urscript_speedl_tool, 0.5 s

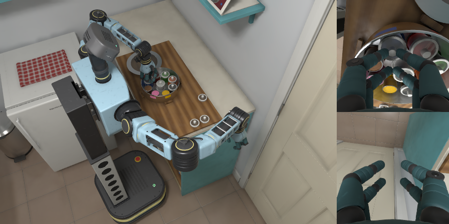R 268 1187 675, 10 99 6, -53 0 85, 26, tips 19 -21 131, 19 21 131, -19 21 131, -19 -21 131. L -149 1254 1136, 9 99 -7, 65 0 76, 9, tips 18 12 131, 19 -14 130, -19 -7 129, -19 7 129. Base. Camera 1337, -3 81 58, 100 4 0

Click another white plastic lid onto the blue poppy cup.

speedl(in_tool([0.002, -0.001, 0.000, 0.00, 0.00, 0.00]), a=5) # right
rq_move(195) # right
set_thumb([0.000, 0.000, 0.000]) # right
set_index([0.000, 0.000, 0.000]) # right
set_middle([0.000, 0.000, 0.000]) # right
set_ring([0.000, 0.000, 0.000]) # right
speedl(in_tool([0.002, -0.001, 0.018, 0.00, 0.00, 0.00]), a=5) # left
rq_move(255) # left
set_thumb([0.000, 0.000, 0.000]) # left
set_index([0.000, 0.000, 0.000]) # left
set_middle([0.000, 0.000, 0.000]) # left
set_ring([0.000, 0.000, 0.000]) # left
set_base([0.000, 0.000, 0.000])
